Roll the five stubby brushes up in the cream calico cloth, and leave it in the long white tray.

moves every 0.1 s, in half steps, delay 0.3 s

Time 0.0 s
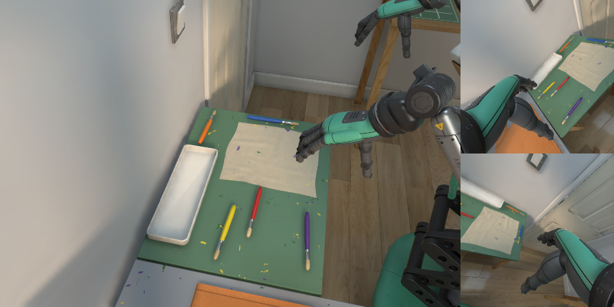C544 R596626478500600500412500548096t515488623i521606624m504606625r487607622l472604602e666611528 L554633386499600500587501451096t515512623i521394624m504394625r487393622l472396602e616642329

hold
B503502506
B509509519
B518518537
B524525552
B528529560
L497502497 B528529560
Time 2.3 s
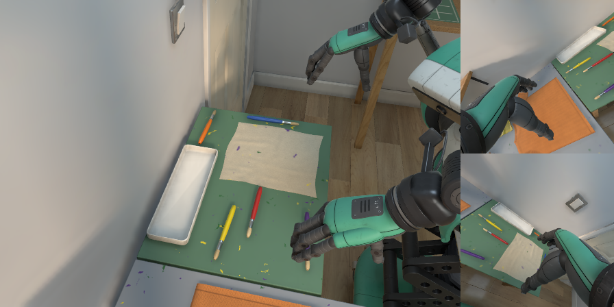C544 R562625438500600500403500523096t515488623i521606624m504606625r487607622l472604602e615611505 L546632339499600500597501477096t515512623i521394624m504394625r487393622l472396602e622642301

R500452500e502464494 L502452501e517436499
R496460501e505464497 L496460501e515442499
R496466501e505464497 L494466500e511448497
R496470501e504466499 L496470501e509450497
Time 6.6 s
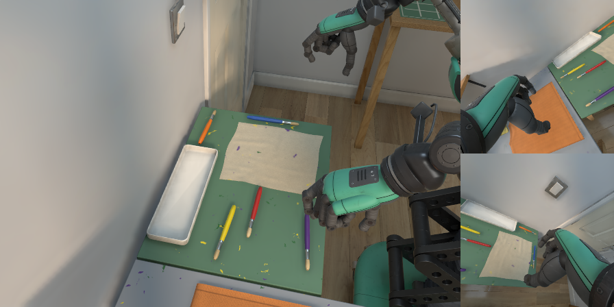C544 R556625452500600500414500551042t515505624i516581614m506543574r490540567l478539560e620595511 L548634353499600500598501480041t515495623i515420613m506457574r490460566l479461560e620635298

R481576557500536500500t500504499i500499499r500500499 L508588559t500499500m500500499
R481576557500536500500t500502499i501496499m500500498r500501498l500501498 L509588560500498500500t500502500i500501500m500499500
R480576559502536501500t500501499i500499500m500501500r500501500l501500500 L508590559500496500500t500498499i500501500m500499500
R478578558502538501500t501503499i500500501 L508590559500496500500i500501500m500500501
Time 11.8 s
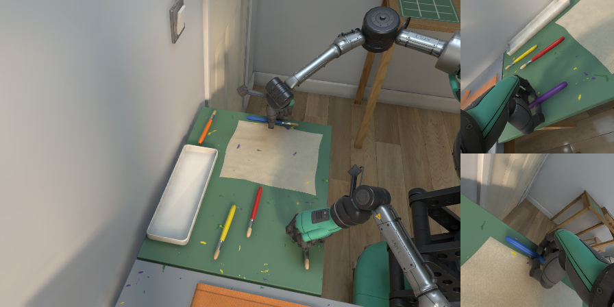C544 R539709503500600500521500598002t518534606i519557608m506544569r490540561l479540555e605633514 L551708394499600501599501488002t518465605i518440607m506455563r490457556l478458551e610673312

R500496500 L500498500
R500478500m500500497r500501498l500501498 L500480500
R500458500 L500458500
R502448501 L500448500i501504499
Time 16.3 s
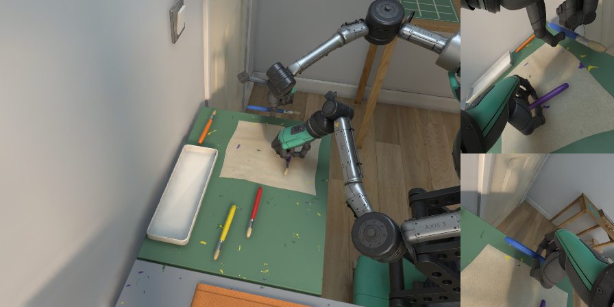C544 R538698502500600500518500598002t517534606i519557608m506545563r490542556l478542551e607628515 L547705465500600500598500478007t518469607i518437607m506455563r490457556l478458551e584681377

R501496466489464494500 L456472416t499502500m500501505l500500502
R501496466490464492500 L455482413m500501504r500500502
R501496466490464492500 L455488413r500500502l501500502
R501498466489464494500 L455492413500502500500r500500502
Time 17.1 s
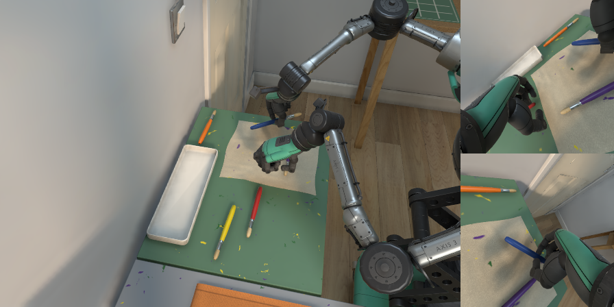C544 R539697488514598488467516593002t517534606i519557608m506545563r490542556l478542551e609626518 L533694437500600500597500477017t517475607i517431607m506457574r490460564l479461557e581677355

R501500465489464494500 L471518442
R501500466489464494500 L482516465500502500500
R501500466489464494500 L494508485
R501500466489464494500 L499500497
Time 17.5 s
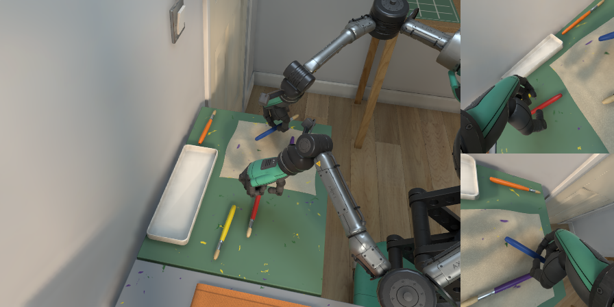C544 R540697480522596485444525579002t517534606i519557608m506545563r490542556l478542551e610626519 L524695419500600500597500477017t517475607i517431607m506457574r490460566l478461559e585675341

R503500465489464494500
R501502465489464494500
R501504465489464494500
R501508471489464494500
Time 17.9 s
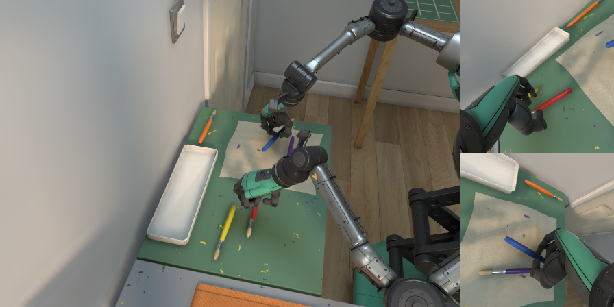C544 R540697472531594485426533558002t517534606i519557608m506545563r490542556l478542551e609628519 L521697414500600500597500476017t517475607i517431607m506457574r490460566l478461559e587675337

R499510478489466494500
R500506487491474495500
R502504494
R500500500500496500500
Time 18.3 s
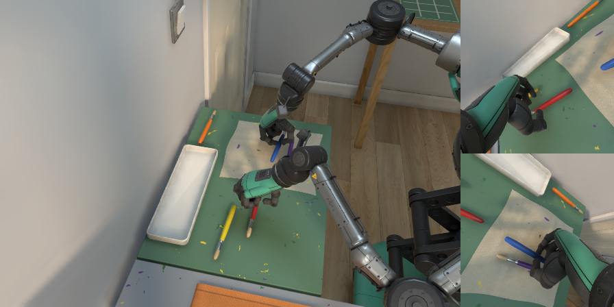C544 R541698465539591488415541533002t517534606i519557608m506545563r490542556l478542551e608630518 L521697414500600500597500476017t517475607i517431607m506457574r490460566l478461559e587675337

Re499492497
hold
hold
hold
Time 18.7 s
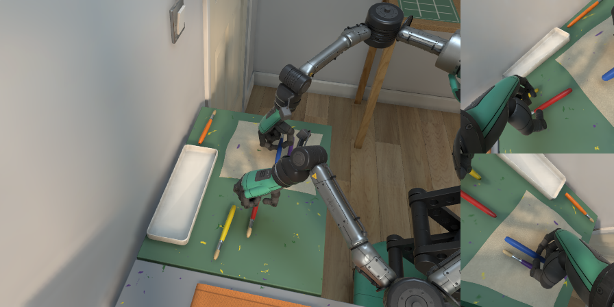C544 R541699463543590489413544521002t517534606i519557608m506545563r490542556l478542551e608632517 L521697414500600500597500476017t517475607i517431607m506457574r490460566l478461559e587675337

L495524503
L491546503
L493548502
L498536499
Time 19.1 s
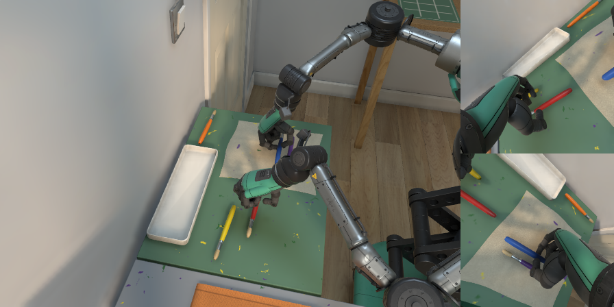C544 R541699463543590490413544521002t517534606i519557608m506545563r490542556l478542551e608631517 L521697414500600500597500476017t517475607i517431607m506457574r490460566l478461559e587675337

L502524501
L502518501
L502514501
L503516499498498499500i500499501
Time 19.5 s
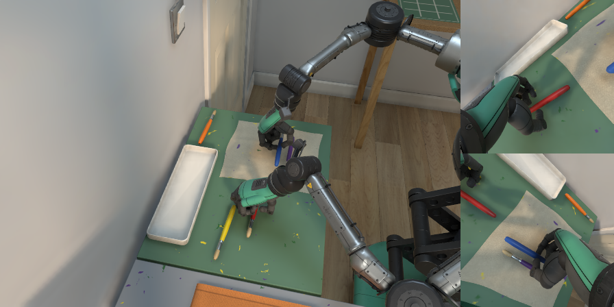C544 R541699463543590490413544521002t517534606i519557608m506545563r490542556l478542551e608631517 L520706415501600500597499476017t517475607i517431607m506457574r490460566l478461559e588678338

hold
Lt501501501i500499502
hold
Li499499503
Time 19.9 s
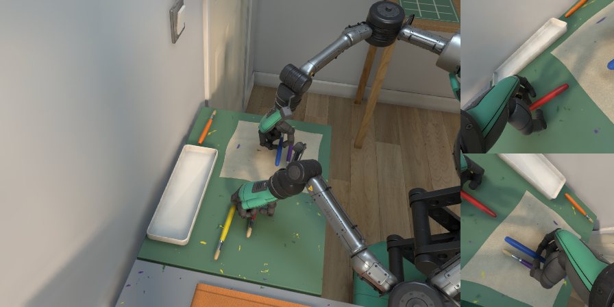C544 R541699463542590490412544521002t517534606i519557608m506545563r490542556l478542551e608631517 L520707415499600500597501477016t516475606i517431606m506457574r490460566l478461559e589678338

R500502500 Lt501498501i500501502
R509520503500504500500 L500510500t501496501i500503502
R516538508500506500500 L501508498i500504501
R515536507500506500500 L503506499i500504501
R508522503t501503498i501496498r500501500 Lt500497500i500504501
R503510499t500501499i500499499 Li500504501
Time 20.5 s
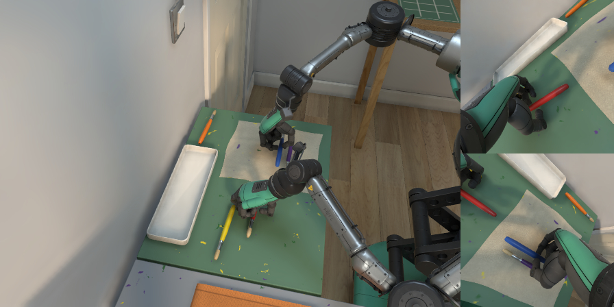C544 R542701464542590489413544522002t517534606i519557608m506545563r490542556l478542551e608631518 L520707415499600500597501477015t517475606i517432607m506457574r490460566l478461559e589678338

Rt500499500i500501500r500499500 Lt500498500i500504501
R500502500t500498500i500501500r500499500 Lt500498500i500504501
R500500500t500497501i500501500 Lt500497500i500504501
R500494500t500497500i500502500 Lt500497500i500504501
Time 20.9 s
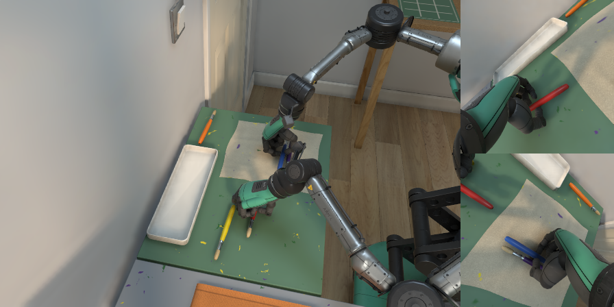C544 R544706464542590488413544524002t518534606i519558608m506545563r490542556l478542551e609634519 L520707415500600500597500477009t517471606i518436607m506457574r490460566l478461559e589678338

R500486500i500503500 L503508499t500497500i500504501
R500474500t500495500i499508499m500499504r500499502l500499503 Lt500497500i500505501
R495464503t500497500i499506499m500498507r500499506 Lt500497500
R473456525502500507500m500498508r500500505l501498506 Lt500500499i500501499
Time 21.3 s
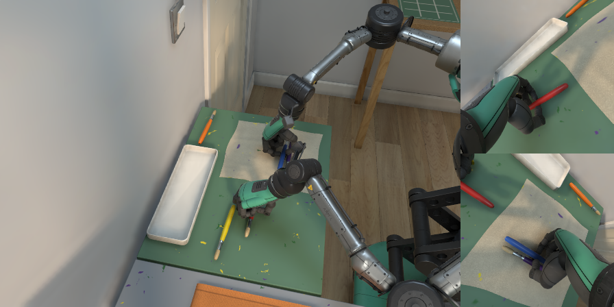C544 R544706464542590488413544524006t518531606i519559609m506545563r490541556l478542551e609633519 L520707415499600500597501477005t517468607i518439607m506457574r490460566l478461559e589678338

R448456548503498516500m500500506r500500503l500499503 L503508499t501498498i501503498m500500497r500500497l501500498
R434466560504498518500m500501505r500500502l500500503 L503500499t501497497
R428478564506500519500r500500502l500500502 L502488501t501496498i501504499m500500497r500500497l501499497
R426484564506500519500r500500502 L500472500m500500497r500500497
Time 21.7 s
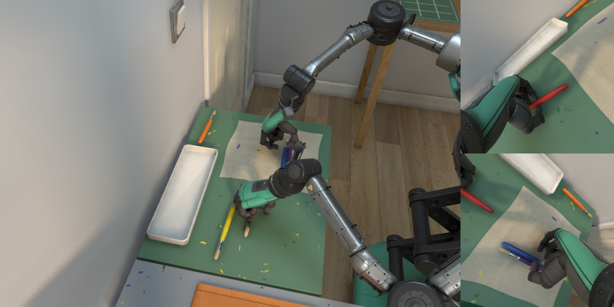C544 R542699466540591489412542524012t518527606i518566608m506543569r490540561l478541554e609631520 L520707415499600500597501477002t517466607i518441608m506457574r490460566l478461559e589678338

R425486566506500521500r500500502 L503460505i500504499m500500497r500500497l500500498
R427490566506500521500r500500502l501500501 L512458534499500491500m500500497r500500497l500500498e473482531
R427492566506500521500r500500502 L521460564497502484500i500505498m500500497r500500497l500500498
R425496568504500520500 L527468583494500481500
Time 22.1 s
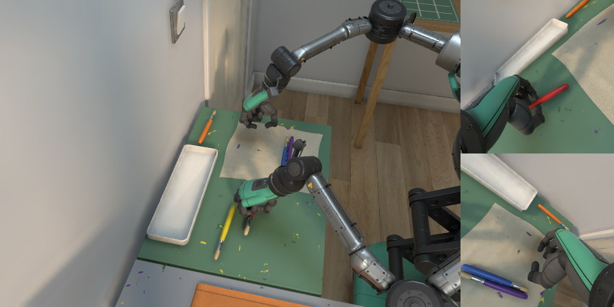C544 R526693480527596493407528525013t518527606i518566608m506544574r490541563l478540558e610630520 L520704415500600500597500477002t518466606i519442607m506457571r490460563l479460556e588677338

R425500568504500520500l500499501 L529480590494500479500t501495499i501505498m500500497r500499497l500499498
R425502566506500521500 L531488590496500480500
R428506563506500521500 L532492589496500482500t500495498m500500497l500499498
R443512551506500521500 L531496590496500482500m500499498r499499498e485476588
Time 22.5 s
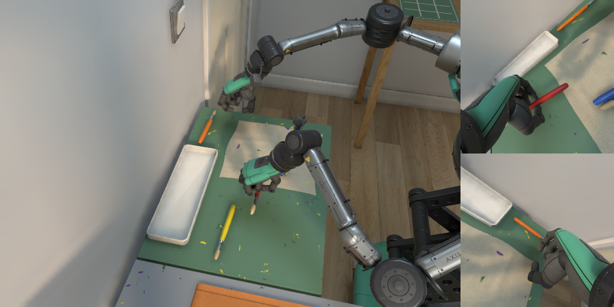C544 R509691495513599496404514525013t518527606i518566608m506544574r490540565l479540559e607633517 L524696426510600497597490477001t518466606i518442608m506456567r490460559l479460554e581674350

R461518535506500521500 L532498593496500480500e483458581
R479514518504500514500 L533500591496500480500e485448575
L530504586496500482500e497458579
L523510569497500482500e507474574
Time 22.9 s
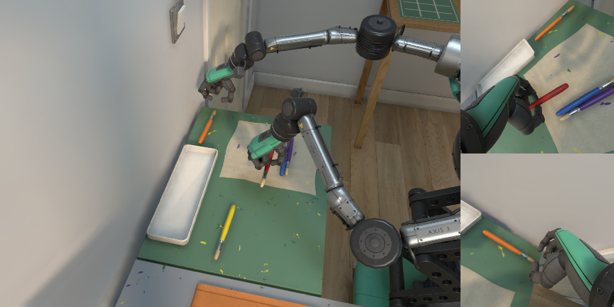C544 R494693508499600500403499525013t518527606i518567608m506544574r490540566l478539560e603638510 L531694446524597494594475477001t517466606i518442608m506456564r490459557l478459552e577671370

L517514550497498482500
L508510526
R500500500 L504504508501500498500
hold
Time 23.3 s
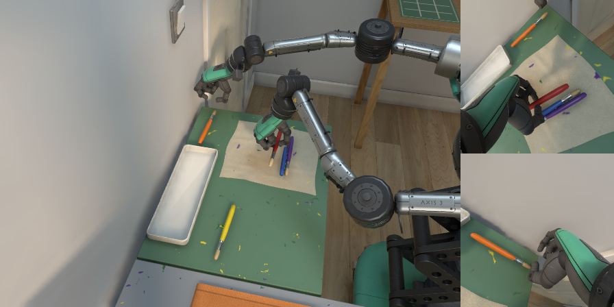C544 R491694511493600501403493525013t518527606i518567608m506544574r490540566l478539560e602639509 L538696464539592490589460478002t517466606i519442608m506456563r490458556l478459551e576662387

hold
L508520496500496500500
L515538492500494500500
L513536494
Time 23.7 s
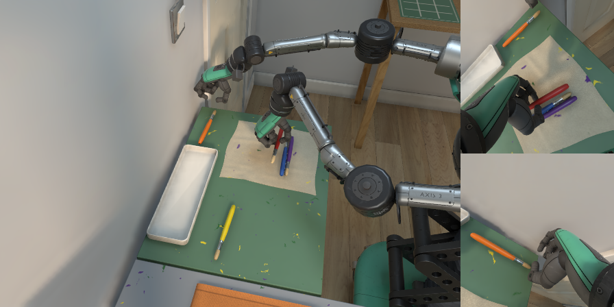C544 R491695511493600501403493525013t518527606i518567608m506544574r490540566l478539560e602639509 L540697467543590490587456479002t517466606i519442608m506456563r490458556l478459551e577661391

L508522496t501497499i501504498r500499500
L504510499t500499499i500501499
L502504501t500501500i500499500r500501500
Lt500501500r500501500
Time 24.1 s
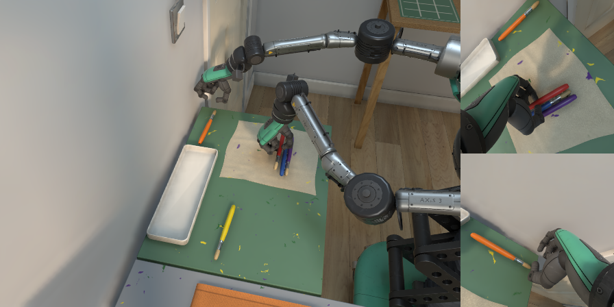C544 R491695511493600501403493525013t518527606i518567608m506544574r490540566l478539560e602639509 L541703466543590491588456482002t517466606i519442608m506456563r490458556l478459551e578665389

Lt500502500i500498500
L500496500t500503501i500497500
L500488500t500502499
L500474500t500506501i499491500m500501504r500501502l500501502
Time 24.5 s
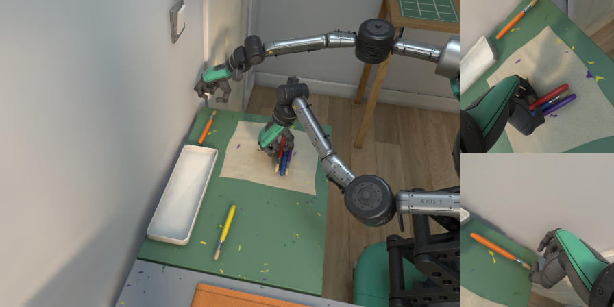C544 R491694511493600501403493525013t518527606i518567608m506544574r490540566l478539560e602639509 L542704466543590491588456482003t517467606i518442608m506456563r490458556l478459551e578665389

R500502494 L497462495t500504500i499494500m500501507r500501506l500501503e487474494
R494516466 L483458469500500506500m500501507e479470463
R487534437 L466462438503502511500m500500506l501501505e477484435
R482544422 L457472420504502514500m500500504r500500502e484498421
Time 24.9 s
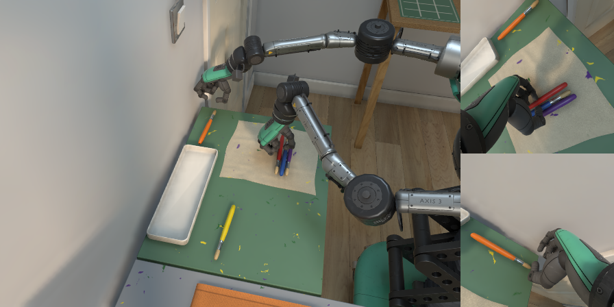C544 R491695511493600501403493525013t518527606i518567608m506544574r490540566l478539560e602639509 L542703466543590491588456482007t517469606i518439608m506456563r490459556l478459551e578664389

R482544427 L455482415504502514500m500500503r500500502l501501504e491502419
R489540456 L455488415504502514500r500500502l500500502
R498534487 L455492415504504514500r500500502
R500526500 L455494415504504514500r500500502l500500501
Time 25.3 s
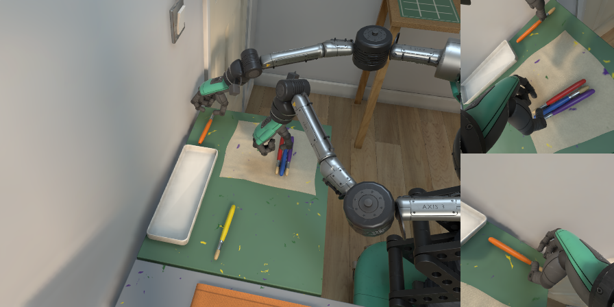C544 R488701500493600501403493525013t518527606i518567608m506544574r490540566l478539560e599643502 L536694455536593492591463480013t517473607i518433608m506457572r490460563l479460557e573661377

R500518500t500503500i500497500 L455496415504502514500
R501510498t500505500i500495500 L455498415502502513500
L455500415502502513500m500500501
Ri500495500 L453500415503502516500e519496430
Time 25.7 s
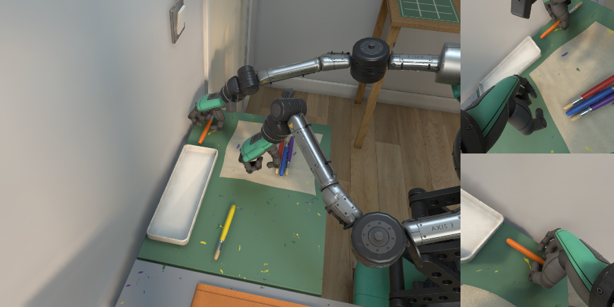C544 R487709494493600501403493525013t518527606i518567608m506544574r490540566l478539560e597647495 L525692437526597494594474477013t517473607i518433608m506457574r490460565l478461559e574662360

Ri500495500 L453504415503502516500
Rt500501501i500495500 L455506415504502514500
Rt500502501i500495500 L458512418504502514500
Ri500499500 L465516435503502516500
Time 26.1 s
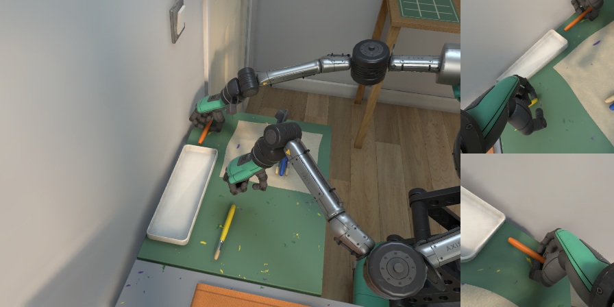C544 R487709494493600501403493525007t517531606i518562608m506544574r490540566l478539560e597647495 L516692421517599496595483475013t517473607i518433608m506457574r490460566l478461559e577662345

Rt500501500i500498499 L475518454502502513500
Rt501503498i501496497m500500497r500500497l501500497 L487512477501502509500
hold
R501494504t501504499i501495498m500500497r500500497
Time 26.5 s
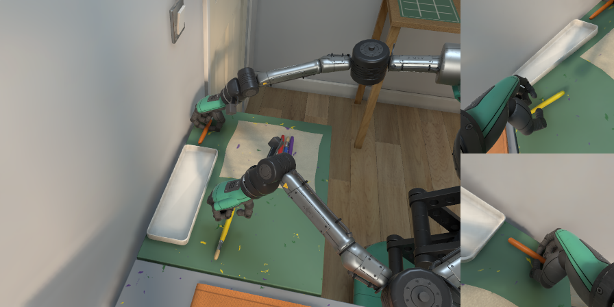C544 R487709494493600501403493525003t517533606i518558608m506544574r490540566l478539560e597647495 L505694402504600499596496473013t517473607i518433608m506457574r490460566l478461559e583663333

R501484503m500500497r500500497l501501497
R499470502m500500497
R503460497m500500497r500500497
R526458485m500500497r500501497l500500498
